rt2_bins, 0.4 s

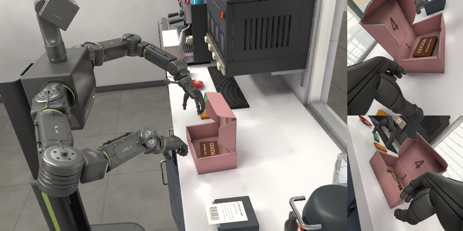R 433 -171 1009, 18 17 -97, 71 66 25, 22, tips 13 22 104, 18 57 105, 3 57 105, -10 58 102, -23 59 92. L 514 179 984, -8 -13 -99, -76 65 -2, 70, tips 13 3 105, 18 -81 106, 3 -81 105, -11 -82 102, -23 -80 90. Base. Camera 472 -1092 1725, -3 86 -51, 100 -2 -8

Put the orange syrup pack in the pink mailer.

0 128 128 128 128 128 128 186 128 128 128 128 128 128 128 128 128 128 128 128 128 128 128 148 154 118 133 121 69 33 128 128 128 128 128 128 128 128 128 128 128 128 128 128 128 128 128 128
